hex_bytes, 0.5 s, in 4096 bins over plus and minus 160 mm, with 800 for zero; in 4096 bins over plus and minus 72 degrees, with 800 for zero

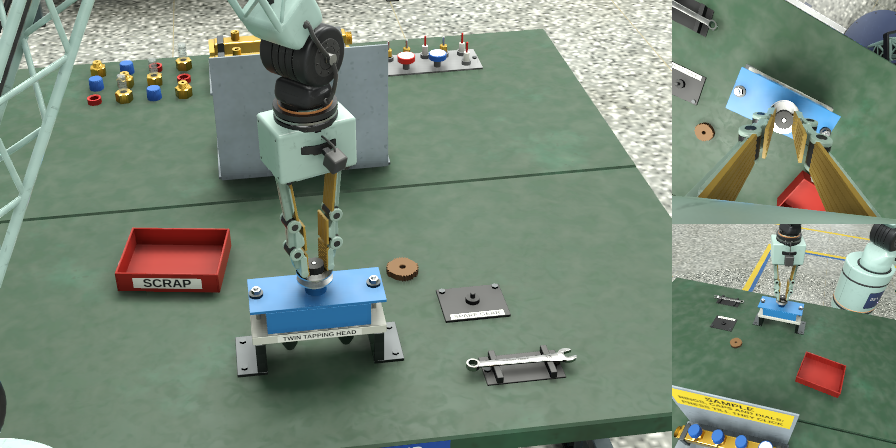R -62 949 1300, 0 100 0, -90 0 -43, 28. Base. Camera 1137, -2 57 82, 100 3 0

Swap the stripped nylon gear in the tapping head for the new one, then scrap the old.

8038048017FF7FF806C5D800800800
